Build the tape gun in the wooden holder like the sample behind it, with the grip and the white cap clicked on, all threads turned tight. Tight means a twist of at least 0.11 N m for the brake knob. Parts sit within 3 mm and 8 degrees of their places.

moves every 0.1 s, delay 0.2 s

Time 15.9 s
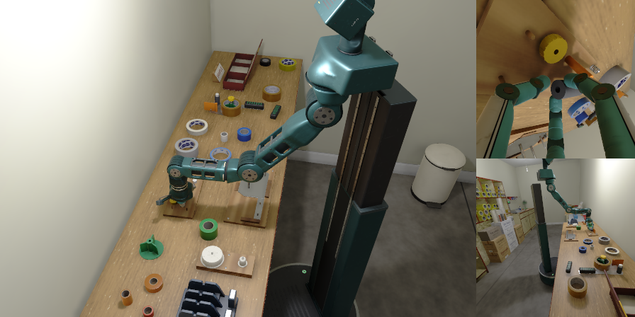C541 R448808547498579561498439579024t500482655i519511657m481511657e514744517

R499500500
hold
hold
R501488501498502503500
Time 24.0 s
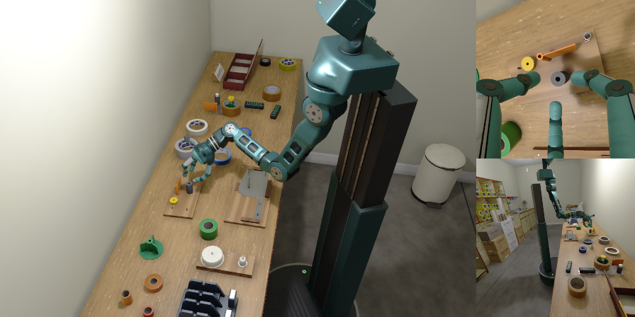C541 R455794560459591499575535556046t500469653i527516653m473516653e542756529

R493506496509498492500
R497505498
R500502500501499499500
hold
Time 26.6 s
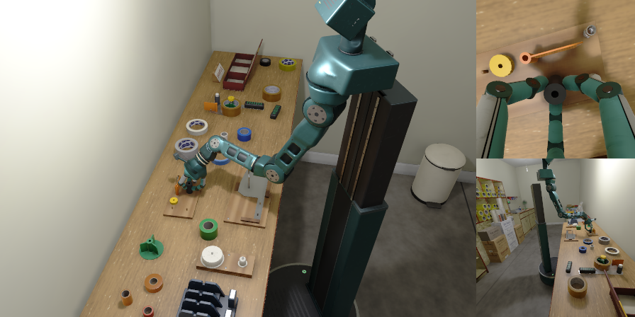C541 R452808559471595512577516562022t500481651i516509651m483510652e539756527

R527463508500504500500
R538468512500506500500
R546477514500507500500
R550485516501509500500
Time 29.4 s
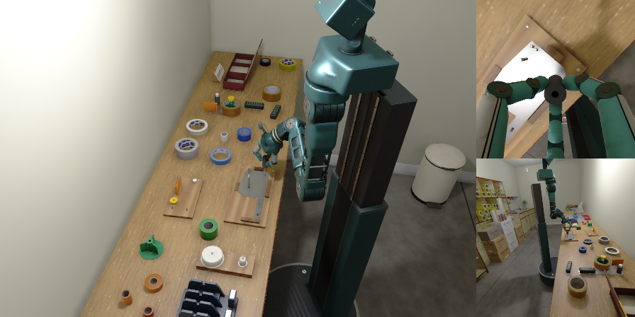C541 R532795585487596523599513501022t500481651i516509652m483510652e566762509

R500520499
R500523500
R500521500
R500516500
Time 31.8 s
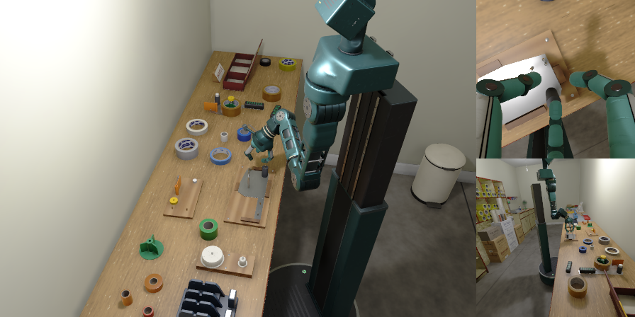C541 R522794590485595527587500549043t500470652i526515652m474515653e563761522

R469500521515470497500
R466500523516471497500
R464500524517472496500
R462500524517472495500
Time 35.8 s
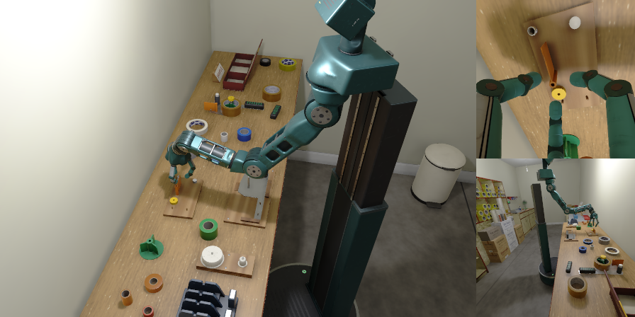C541 R441796557498600501570502428043t500470652i526515652m474515653e517745525

R497506496500493499500
R499502499500498500500
R500500500
hold
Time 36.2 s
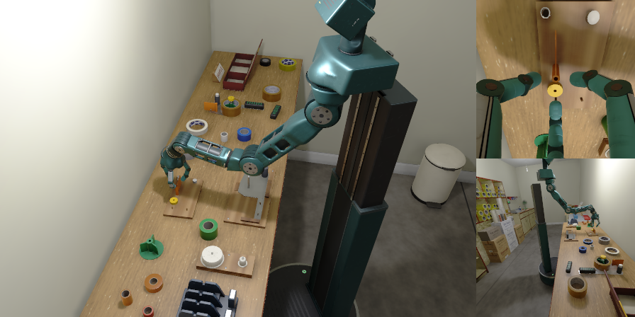C541 R439798555500600500579500439043t500470652i526515652m474515653e516744525

R500502500t500503500i498499500m503499500
R501512500t500505500i496498500m504497500
R501522500
R501523500t500504500i496498500m504498500
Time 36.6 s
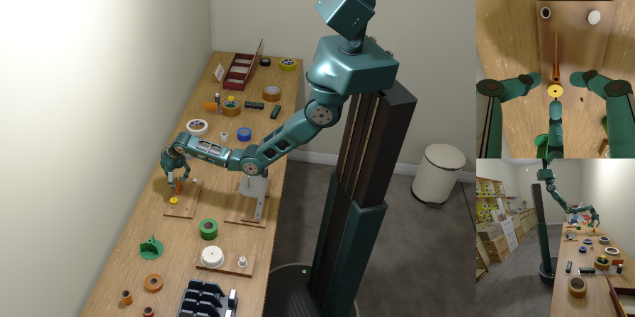C541 R439800555500600500579500439039t500473652i524514652m476514653e516744525

R500518500t500503499i496498498m505497498
R500510500t500502500i498499500m502499500
R500503500t500502499i497498499m503498499
Rt500505499i494496498m506497498
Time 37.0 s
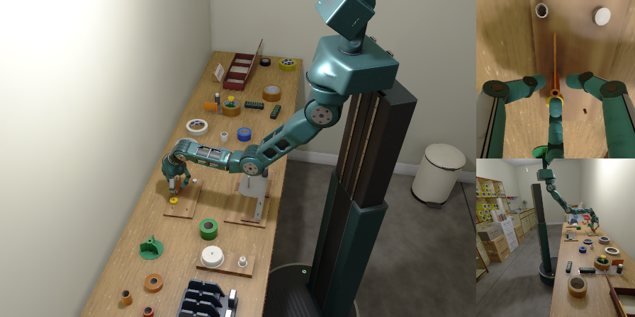C541 R439808555500600500579500439030t500477652i520512652m480511652e516744525

Rt500500501i500500501m499500501
R500500500t500500501i500500501m500500501
Rt500503501i499499502m501499502
Rm503498500
Rt500505500i496498500m504497500
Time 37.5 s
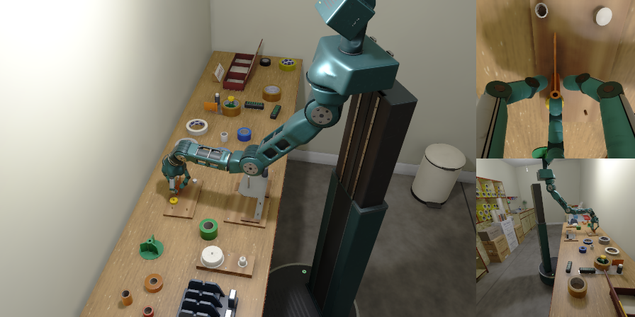C541 R439808555500600500579500439026t500478652i518511652m482511652e516744525

Rt500505500i495497500m505497500
Rt500505500i495497500
Rt500505500i495497500m505497500
Rt500501499i498499499m502499499
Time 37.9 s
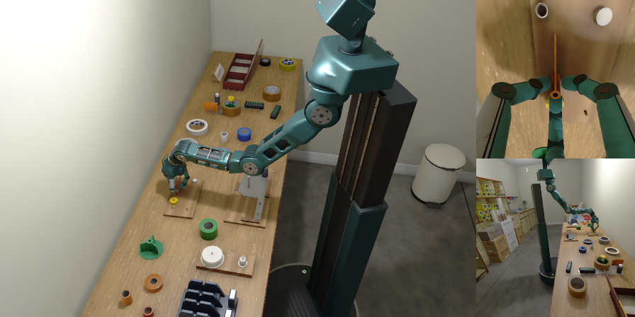C541 R439808555500600500579500439016t500484652i515508653m486508653e516744525

Rt500504497i494496496m507496496
Rt500508495i489494493m511494493
R500498500t500511495i487492492m513492492
R500485500500501500500
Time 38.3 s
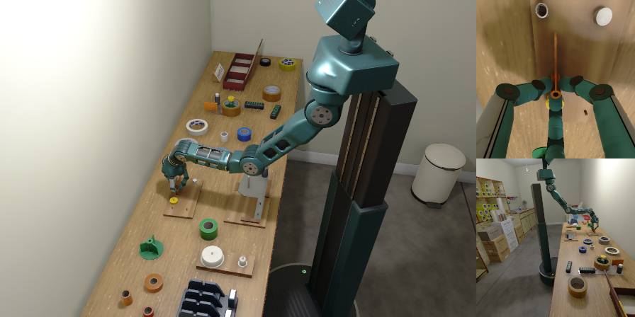C541 R439808555500600500579500439010t500487652i511507652m489507652e516744525

R502471501500504501500
R505467504500512502500
R509471507501521503500
R512477509501528506500
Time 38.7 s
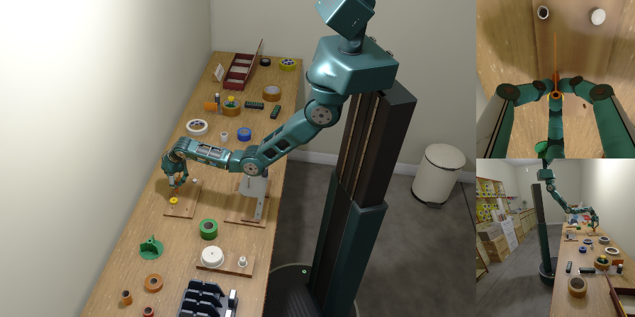C541 R440800556499600500576501435007t500488652i511506652m490506652e517745525

R513483510502531509500
R513488510502532512500
R513491509501531514500
R513493509500531515500
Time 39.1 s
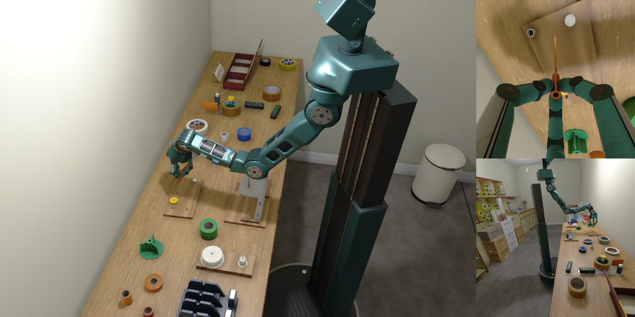C541 R445791560488599505542509410007t500488652i511506652m490506652e522749523

R512494510499531516500
R512496510497530516500
R511497510496530515500
R510497510494531514500
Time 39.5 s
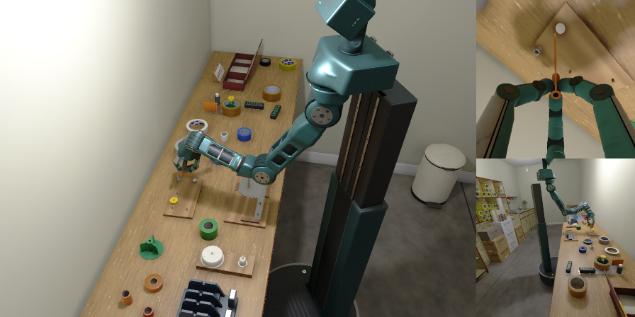C541 R450788564469594514494513401007t500488652i511506652m490506652e528753521

R509497511492531513500
R508498512491530513500
R506498513491529514500
R506499513490529514500
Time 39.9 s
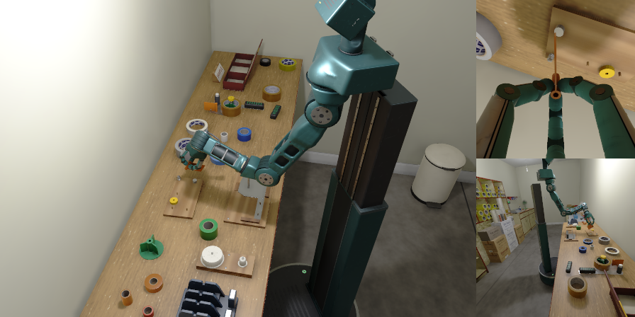C541 R453786569459589521454500411007t500488652i511506652m490506652e530753522

R506499514489529514500
R505499514489528515500
R504500514489528516500
R503500515488527516500
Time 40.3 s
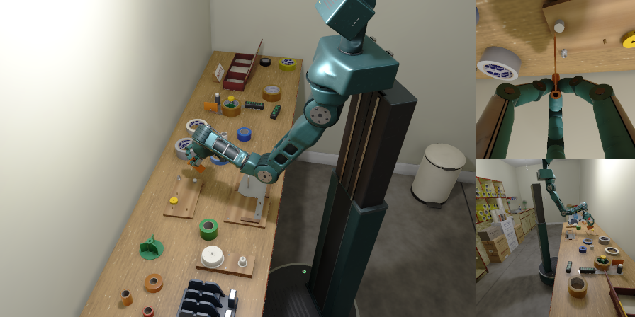C541 R456786575450582529421472445007t500488652i511506652m490506652e530752525

R503500515487526516500
R503501516487526516500
R504501516486526517500
R505500516485526516500
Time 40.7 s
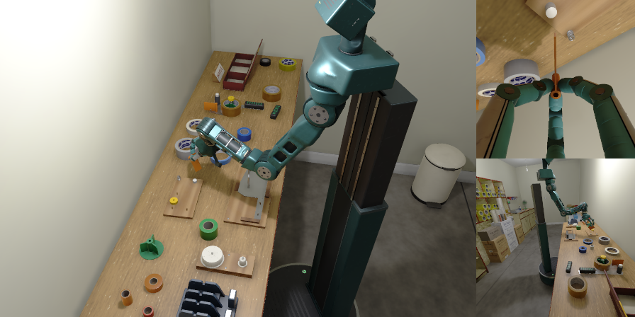C541 R457786581445576535417448481007t500488652i511506652m490506652e530752528

R506499515485526515500
R507500514484525515500
R508500513483525514500i488492493m511493494
R511500511482525513500i488492493
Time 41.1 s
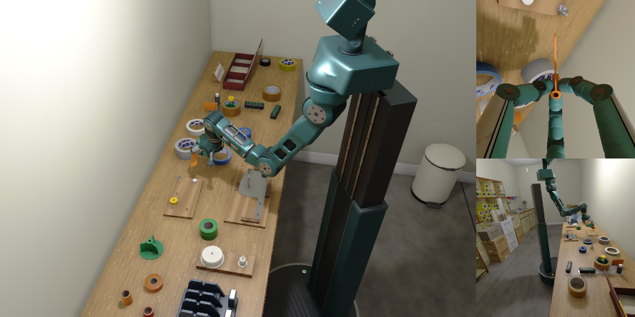C541 R459786588443570542433430525007t500488652i511506652m490506652e533752533

R513499509481525512500i488492493
R515500507481525511500i488492493
R517500506481525510500i488492493
R519500503480526509500i488492493
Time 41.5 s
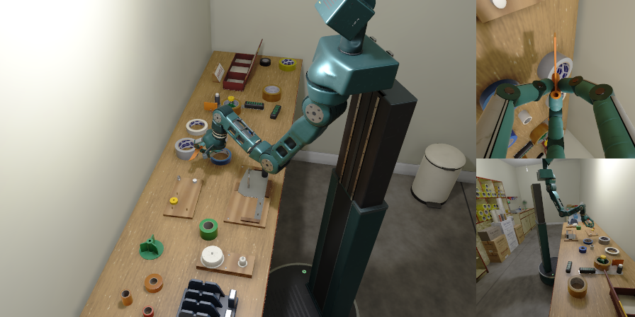C541 R464786593445571544464432564007t500488652i511506652m490506652e536752537

R520499501480526508500i488492493
R522500500481526507500i488492493
R523501498481527507500i489491493
R524501496481528506500i489491493
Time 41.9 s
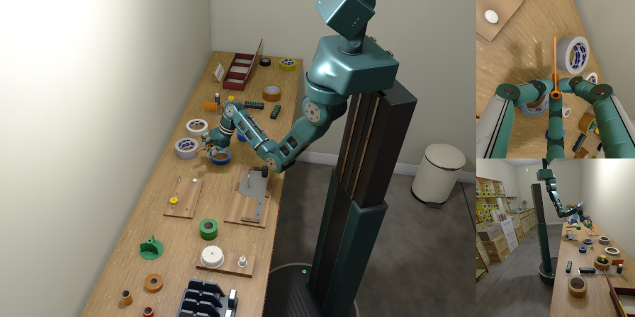C541 R472786595452577543503453588007t500488652i511506652m490506652e541753538

R524500495482528506500i489491493
R524500495483529506500i489491493
R525501494483530505500i489491493
R525501492484530504500i489491493
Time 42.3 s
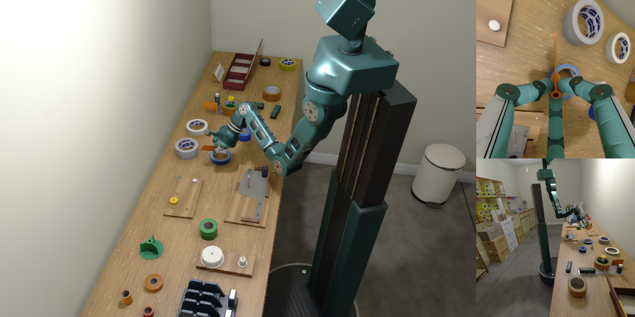C541 R484786593462585537548484586007t500488652i511506652m490506652e550757534

R525501491485530504500i489491493
R524502491485530503500i489491493
R522502492485530502500i489491493
R520502495485531500500i489491493
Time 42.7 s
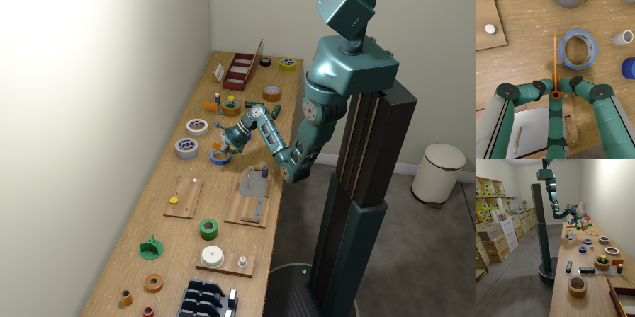C541 R495787589472591531582506557007t500488652i511506652m490506652e556760527

R518502496484531499500i489491493
R516503497485531497500i489491493
R515503498486531496500i489491493
R514503498487532495500i489491493
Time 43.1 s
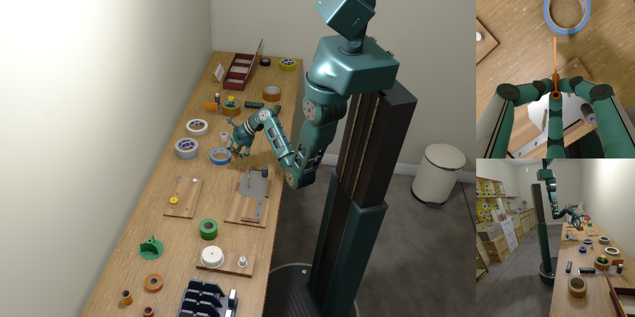C541 R503788587482596521597514518007t500488652i511506652m490506652e558760524

R514504498488532495500i489491493
R513506499491532496500i489491493
R512507499494530497500i489491493
R510510499496524498500i489491493
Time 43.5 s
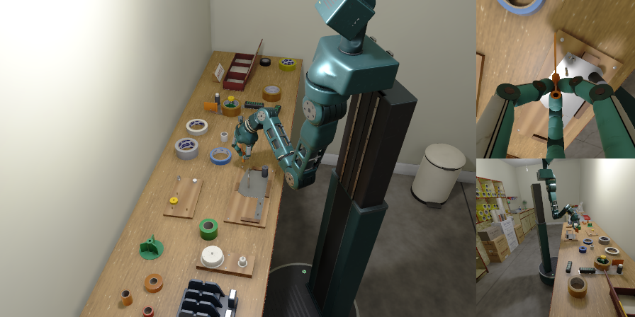C541 R510790585496600504593505464007t500488652i511506652m490506652e558760524

R506512499498516499500i489491493
R503510499499508499500i489491493
R501505500i489491493
Ri489491493
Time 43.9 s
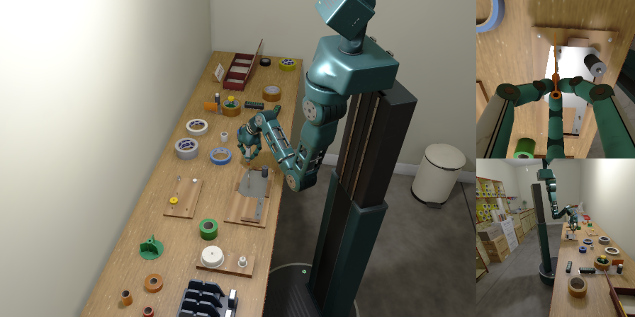C541 R514793585499600500578501437007t500488652i511506652m490506652e559761522

Ri489491493
Ri489491493
R500500499i489491493
Ri489491493
R499501500501501500500i489491493
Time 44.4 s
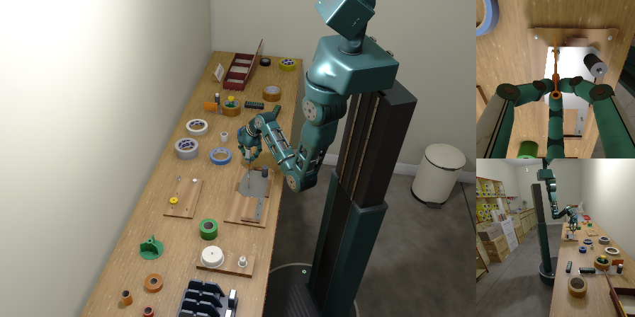C541 R514795585500600500577500436007t500488652i511506652m490506652e559761521

R499503501502501499500i489491493
R500505500502501499500i489491493
R500506500i489491493m511493493
R500507499i489491493m511493493
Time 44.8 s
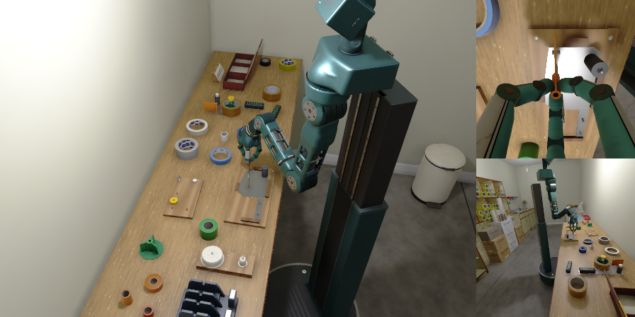C541 R514795585500600501576500435007t500488652i511506652m490506652e559761521

R500506500i489491493m511493493
R500504500i489491493
Ri489490493
Ri489490493m511493494
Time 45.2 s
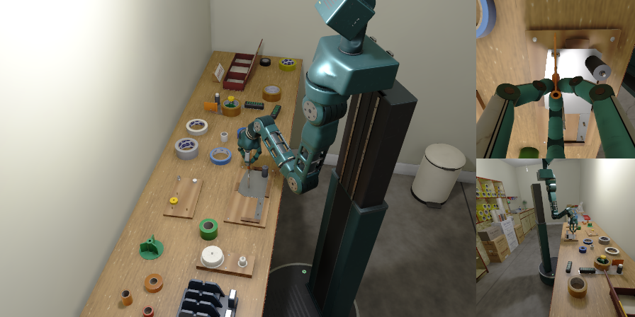C541 R514798585501600502576501435007t500488652i511506652m490506652e560761519

Ri489490493
R500501500i489490493
R500509500i490490493
R500516500i490490493
R500516500i490490493
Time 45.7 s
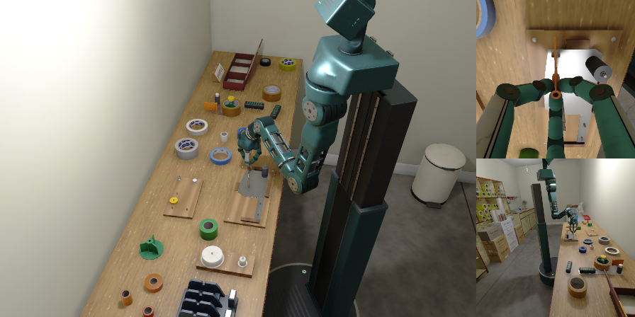C541 R514799585501600502576501435007t500488652i511506652m490506652e560761519

R500513500i489490493
R500511500t501510495i489490493
R500509500i489490493
R500506500i489490493
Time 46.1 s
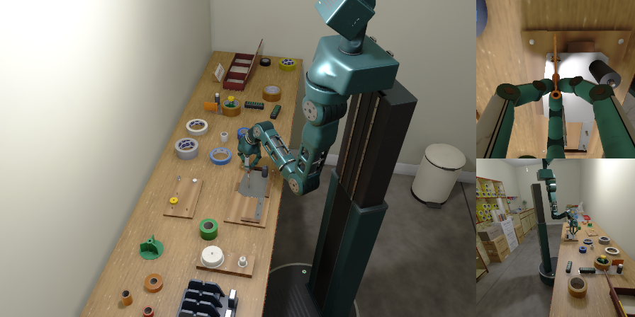C541 R514805585501600502576501435007t500488652i511506652m490506652e561761518

Ri489490493
Ri489490493
Ri489490493
Rt500508496i492492495m508495495
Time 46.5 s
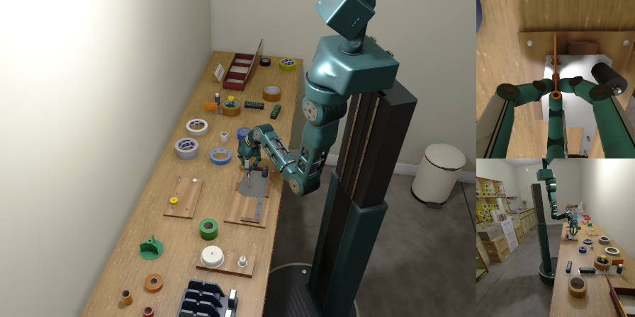C541 R514808585501600502576501435007t500488652i511506652m490506652e561761517

Rt500503499i497497499m503498499
Rt500499500i501500500m499500500
Rt500499500m499501500
R500498500t500498499i502501499m499501499
R500488500t500498499m498501499
R498478500500499500500t500494500i505503500m495503500
R490478498501494501500t500490501i509505501m491505501
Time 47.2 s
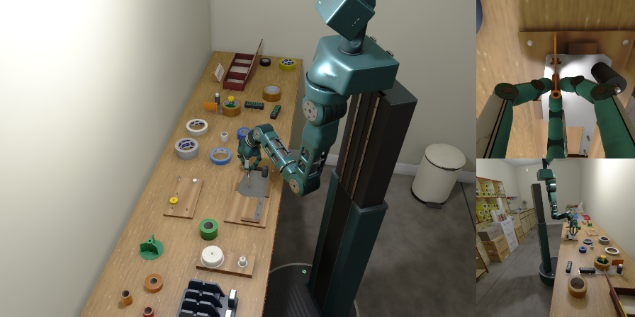C541 R514807585501600502576501435012t500486652i513507652m488507652e561761517

R480484496502488502500t500491501m492505501
R470491493506483505500
R462496491511479509500
R457499490513476511500t500499500
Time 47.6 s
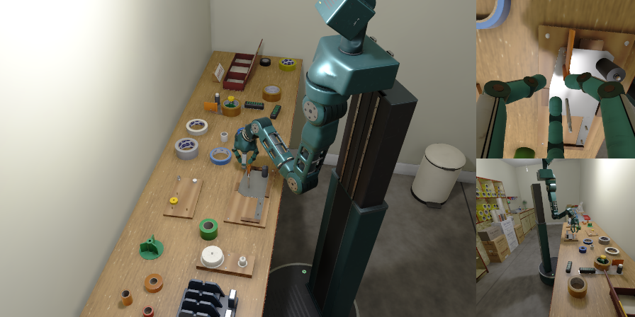C541 R508799584498600505583505445030t500476652i520512653m480512652e560761519

R454499490513475510500
R449500490508474505500
R445501490502473497500
R445503492495475490500
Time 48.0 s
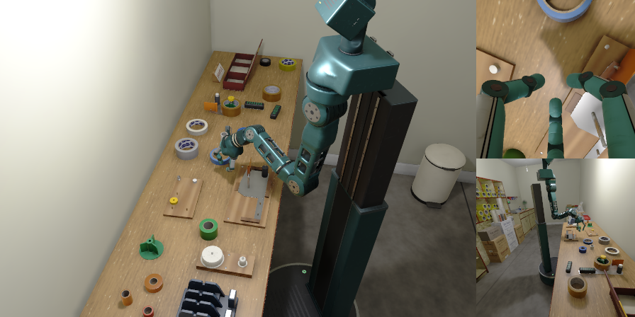C541 R488798580480596519595523480033t500475652i522512653m478512653e560761517

R448506493491477485500
R453509493491479485500
R460513493493482489500
R475516494496489494500
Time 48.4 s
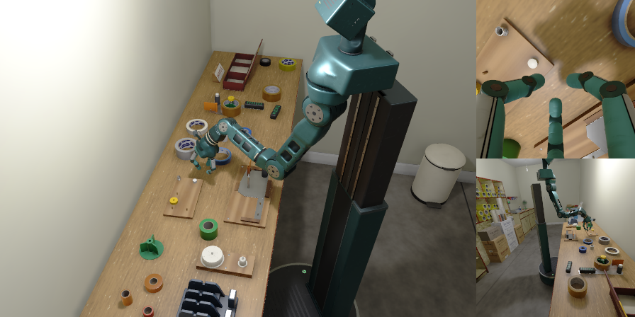C541 R463801576494600504598505518033t500475652i522512653m478512653e535752535

R489517496499495498500
R497512498500498500500
hold
hold
